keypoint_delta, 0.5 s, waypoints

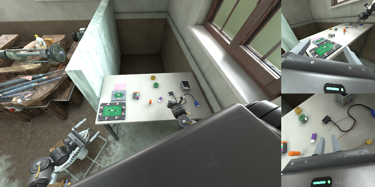R 267 750 456, 13 66 74, 96 9 -25, 24. L -324 693 233, 58 7 81, 74 38 -56, 110. Base. Camera 851, 0 81 59, 100 0 0

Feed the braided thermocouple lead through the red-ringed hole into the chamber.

R497556532558529465547521439 L500500500
